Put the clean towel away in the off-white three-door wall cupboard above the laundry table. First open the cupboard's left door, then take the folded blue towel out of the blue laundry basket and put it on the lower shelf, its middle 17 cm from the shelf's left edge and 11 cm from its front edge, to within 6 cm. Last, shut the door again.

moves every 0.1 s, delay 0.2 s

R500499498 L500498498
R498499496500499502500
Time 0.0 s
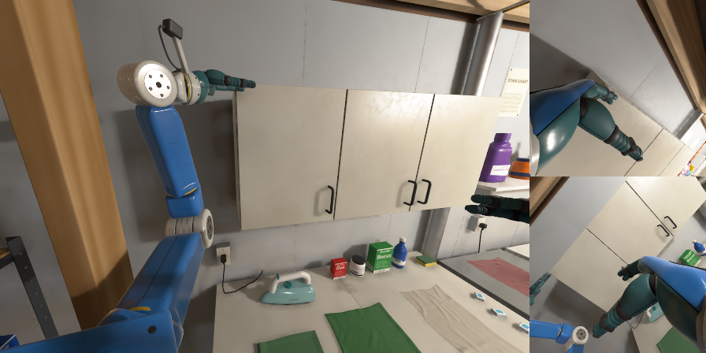C514 R575524299410499544544506590096t515488623i521606624m504606625e615600222 L487469373595500532531522408096t515512623i521394624m504394625e454557348 E539514

R496499493499497504500
R492499487499493509500
R487499482498488514500
R483499476497484519500
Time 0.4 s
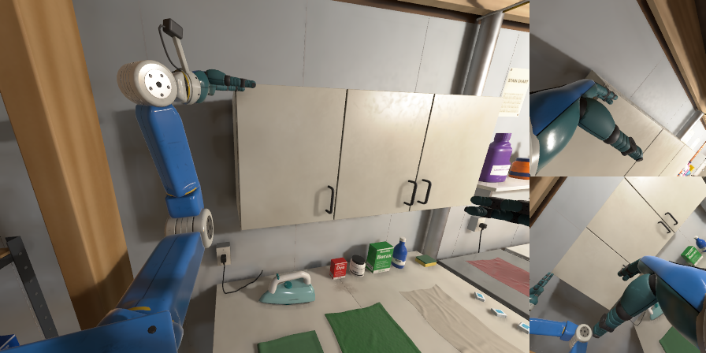C514 R574524297409495541541508591096t515488623i521606624m504606625e614601221 L487469373595500532531522408096t515512623i521394624m504394625e454557348 E539514

R481499472496481523500
R482498469495479526500
R485497469495478526500
R489496469494478526500
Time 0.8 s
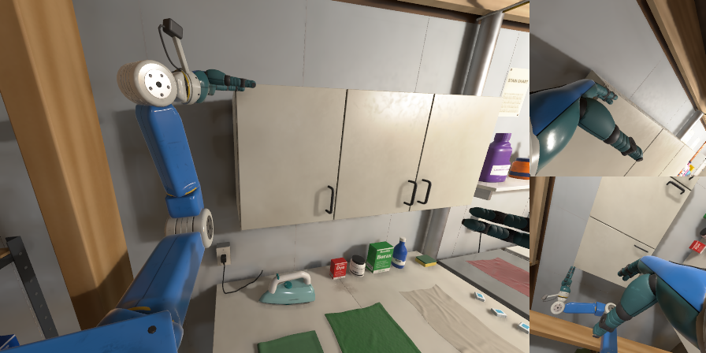C514 R567523287407470520514521597096t515488623i521606624m504606625e608609222 L487469373595500532531522408096t515512623i521394624m504394625e454557348 E539514

R492495469493478526500e471525503
R496494469493478525500
R499494469493478525500
R503494470493478525500
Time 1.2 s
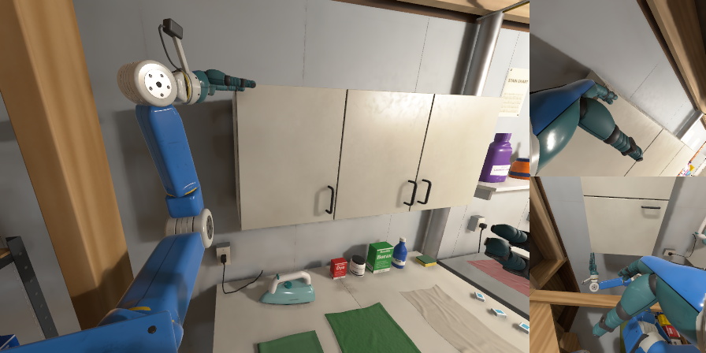C514 R563520274422437497474528593096t515488623i521606624m504606625e598620222 L487469373595500532531522408096t515512623i521394624m504394625e454557348 E539514

R506494470493477525500e479518490
R510494473492476524500e485515485
R514495476492477524500e489513480
R519497481491477524500e488513480
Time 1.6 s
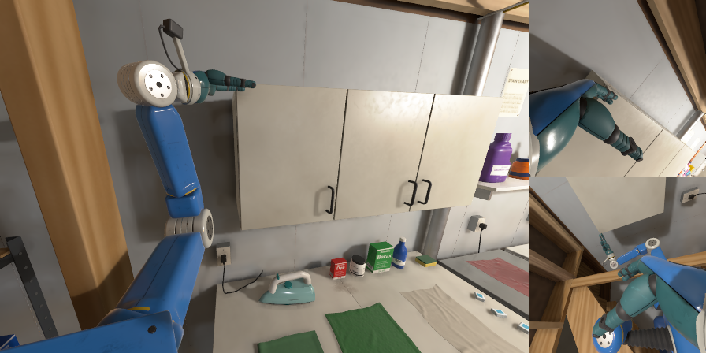C514 R567517260457411485434520572096t515488623i521606624m504606625e586630218 L487469373595500532531522408096t515512623i521394624m504394625e454557348 E539514

R523500486490478525500e481513487
R526502492490479525500e473514495
R529505497490480526500
R531509502490482526500 L499499498
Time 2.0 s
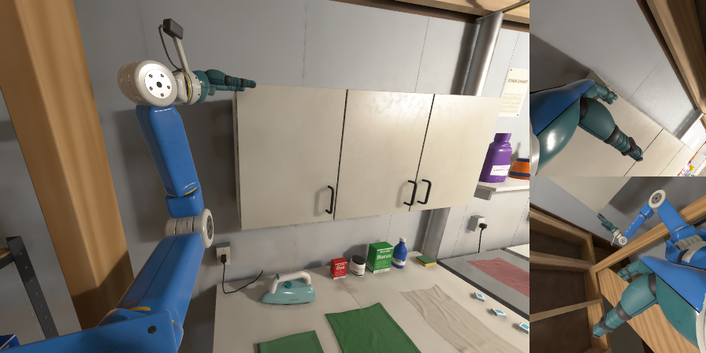C514 R576516256491401489413503549096t515488623i521606624m504606625e582634213 L488469373595500532531522408096t515512623i521394624m504394625e454557348 E539514

R533514505489483527500
R534518508489484527500
R535522510489485529500
R535527511490486529500
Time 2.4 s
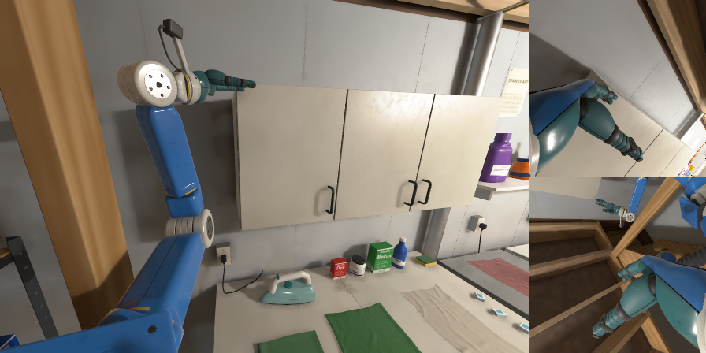C514 R590521258529404507407474527096t515488623i521606624m504606625e571639209 L487470373595500532531522408096t515512623i521394624m504394625e454557348 E539514

R534533512490486530500
R532539514489486531500
R529541513489487530500
R527546512490488531500
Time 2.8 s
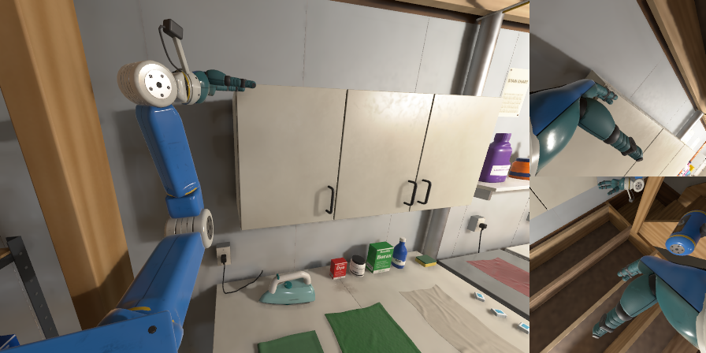C514 R606535265561427529421440515096t515488623i521606624m504606625e561643202 L488469373595500532531522408096t515512623i521394624m504394625e454557348 E539514

R525550512490489532500
R520554511490490532500
R515557510490490531500
R510559508490491530500
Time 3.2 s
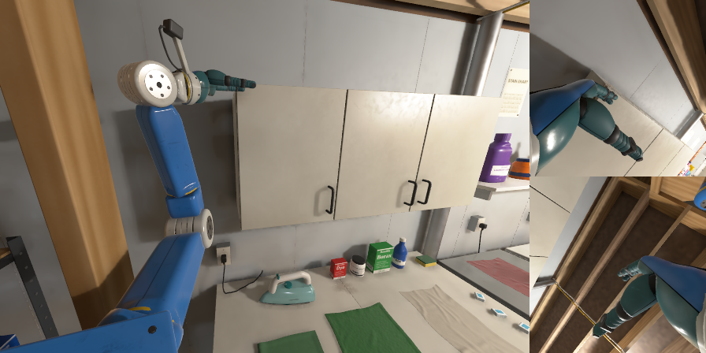C514 R618556272579465550452413515096t515488623i521606624m504606625e552644194 L488469373595500532531522408096t515512623i521394624m504394625e454557348 E539514

R506560507490492529500
R500559504489492528500
R495560502489492528500
R490559500489493526500
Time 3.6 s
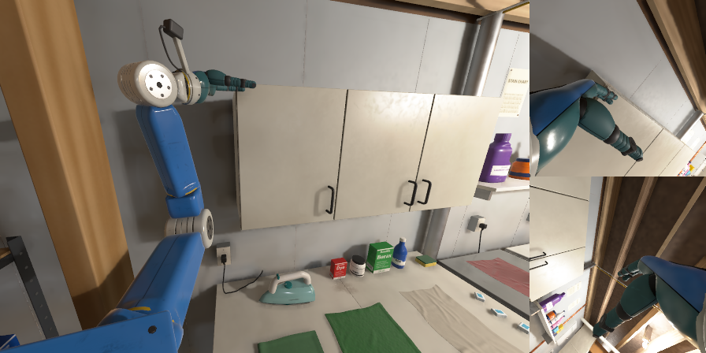C514 R621583276578507562490404524096t515488623i521606624m504606625e543644185 L488469373595500532531522408096t515512623i521394624m504394625e454557348 E539514

R486558500489493525500
R484553499489493523500
R485546499491494521500
R489534499493495516500
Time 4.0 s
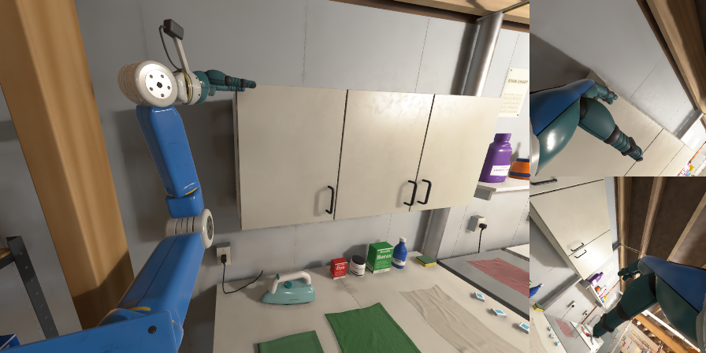C514 R616609277562544565522411540096t515488623i521606624m504606625e538641174 L488469373595500532531522408096t515512623i521394624m504394625e454558348 E539514

R493523499495496510500
R496512498497498505500
hold
R500499498500500501500
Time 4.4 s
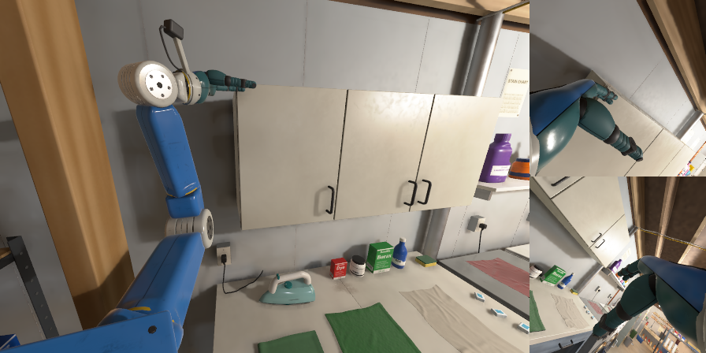C514 R611624277547561564536421550096t515488623i521606624m504606625e538640168 L488469373595500532531522408096t515512623i521394624m504394625e454558348 E539514

hold
hold
E492502
E472506
E443512
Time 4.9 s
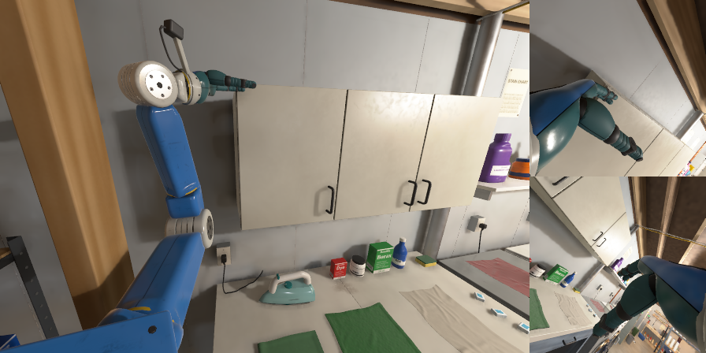C514 R611624277546562564536421550096t515488623i521606624m504606625e538640168 L488469373595500532531522408096t515512623i521394624m504394625e454558348 E539514

E410519
E381525
E358530
E344533
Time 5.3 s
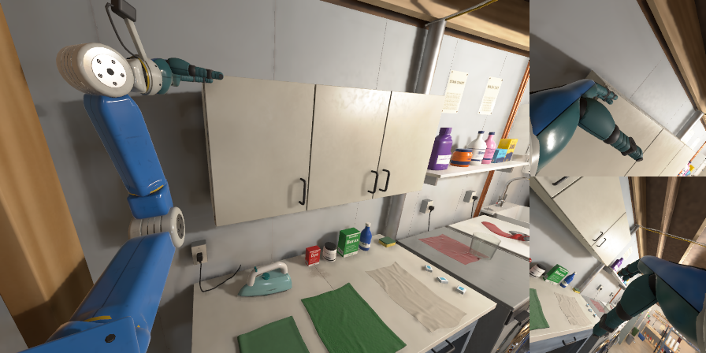C516 R599623297534562571526421556096t515488623i521606624m504606625e548639176 L461469369587500549548522415096t515512623i521394624m504394625e432557338 E528516

E339535
R501499499 E346533
E361530
E386524
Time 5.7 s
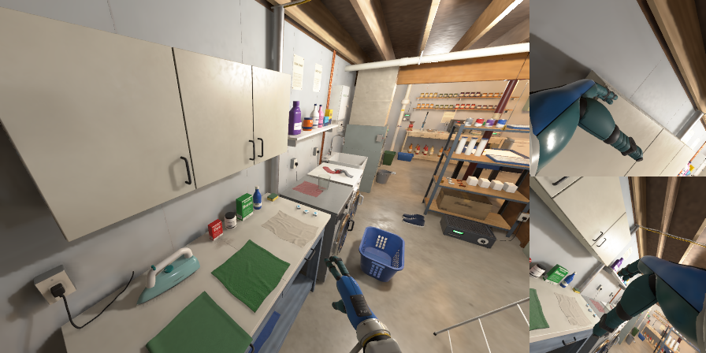C524 R540620343486562577489421561096t515488623i521606624m504606625e569636215 L385466320542500591589522459096t515512623i521394624m504394625e380554278 E492524

E417518
hold
hold
hold
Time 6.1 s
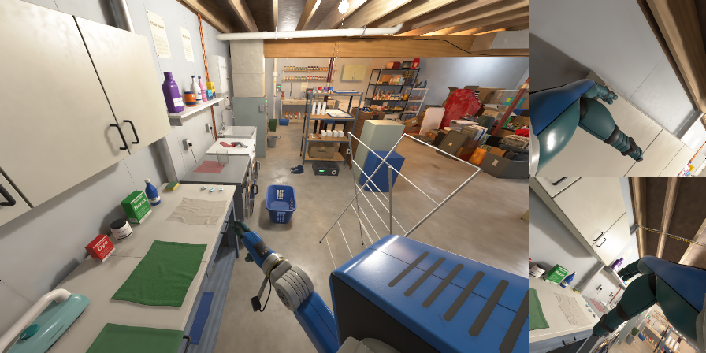C530 R476617348449562560460421547096t515488623i521606624m504606625e565633252 L354463250490500600597522509096t515512623i521394624m504394625e371551212 E462530

hold
hold
hold
hold
hold
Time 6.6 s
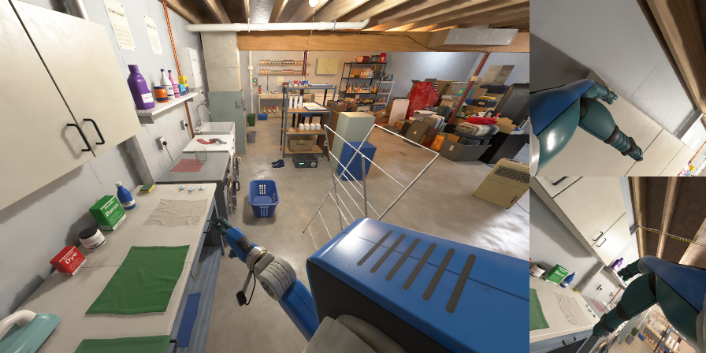C531 R467617346444562555456421544096t515488623i521606624m504606625e563633257 L353463239483500598596522517096t515512623i521394624m504394625e373551202 E458532

B502496502
B506491507
B510484511
B514478515
B518472520
B522466524
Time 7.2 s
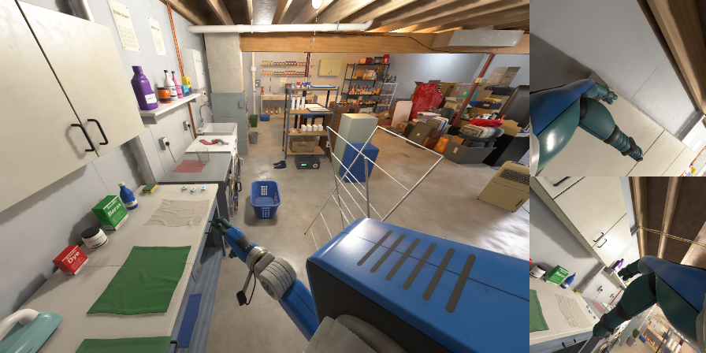C531 R467617347444562556456421543096t515488623i521606624m504606625e565633262 L353463239483499598596522517096t515512623i521394624m504394625e374551205 E458531

B525461528
B529456531
B532452535
B535448537
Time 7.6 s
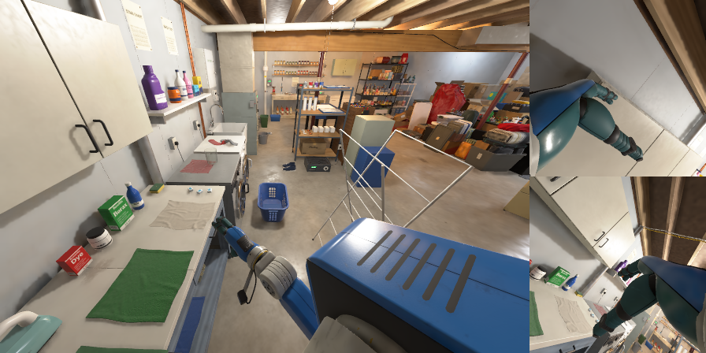C531 R467617347444562556456421544096t515488623i521606624m504606625e565633259 L354463240483500598596522517096t515512623i521394624m504394625e373550203 E458531

B537446539
B539443541
B541440544
B541438545
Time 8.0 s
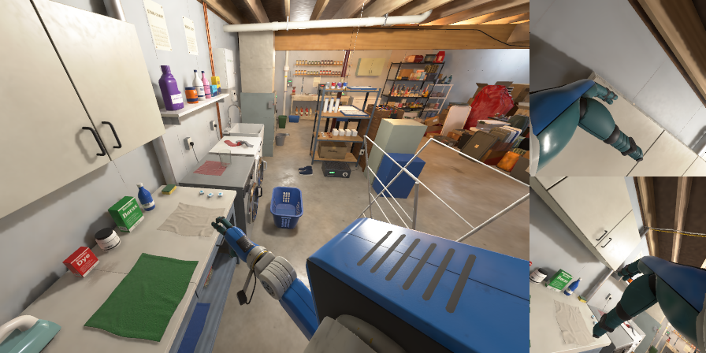C531 R467617346444562556456421544096t515488623i521606624m504606625e564633258 L353463239483500598596522517096t515512623i521394624m504394625e373551203 E458531

B542438545
B542437545
B542438544
B541439544
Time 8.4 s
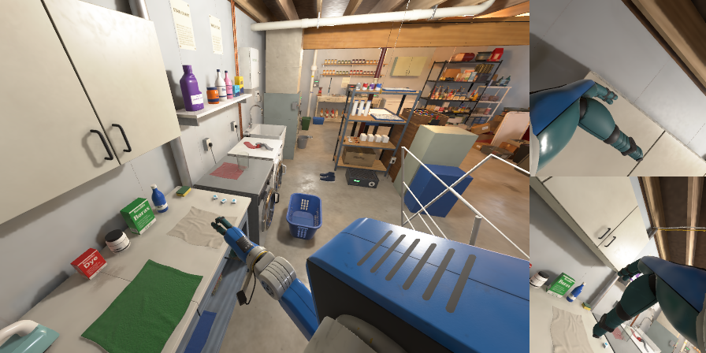C531 R467617346444562556456421544096t515488623i521606624m504606625e563633258 L353463239483500598596522517096t515512623i521394624m504394625e372551202 E458532

B540442542
B538443541
B536446539
B534449536
